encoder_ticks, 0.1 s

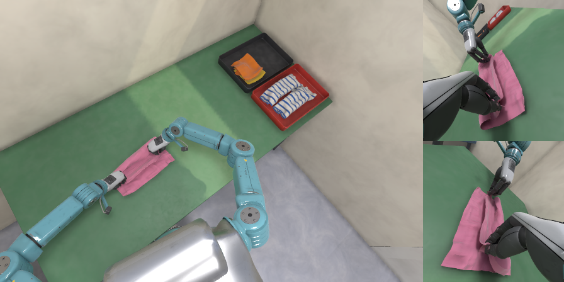R joints 61 35 -70 73 93 -54 -56, 529 -147 840, 4 1 -100, 19 98 1, 0, tips 14 37 125, 21 50 126, 4 50 126. L joints 73 36 -97 97 62 -34 6, 472 63 839, 4 -1 -100, -45 89 -3, 0, tips 15 -43 125, 21 -56 125, 4 -45 124. Torso joints 333. Base. Camera 124 -39 1939, 28 -30 -91, -51 -85 13
2746,2445,1252,2883,3105,1429,1414,0,14,37,125,21,50,126,4,50,126,2875,2454,944,3148,2754,1664,2114,0,15,-43,125,21,-56,125,4,-45,124,333,0,0,2048

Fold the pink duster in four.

2727,2483,1250,2945,3096,1433,1445,0,16,55,119,20,39,121,5,44,123,2858,2462,950,3188,2712,1648,2156,0,16,-57,120,20,-49,123,5,-43,123,333,0,0,2048
